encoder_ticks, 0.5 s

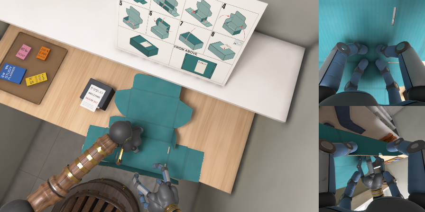R joints 71 -16 -31 110 38 -104 -121, 479 -243 105, 33 64 -70, -8 75 65, 100, tips 0 -60 179, 60 0 179, 0 60 179, -60 0 179. L joints -45 24 20 66 -8 -89 -11, 612 -94 21, 0 1 -100, -79 61 0, 36, tips 0 28 179, 28 0 178, 0 -28 178, -28 0 178. Torso joints 564. Base. Camera 573 -261 1134, 21 8 -97, 35 -94 0
2853,1867,1698,3295,2477,861,673,100,0,-60,179,60,0,179,0,60,179,-60,0,179,1538,2323,2272,2804,1954,1031,1926,36,0,28,179,28,0,178,0,-28,178,-28,0,178,564,0,0,2048

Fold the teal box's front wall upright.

2822,1955,1621,3188,2517,965,742,101,0,-60,179,60,0,179,0,60,179,-60,0,179,1543,2327,2271,2777,1953,1054,1924,38,0,29,178,30,1,179,0,-30,179,-29,0,179,563,0,0,2048
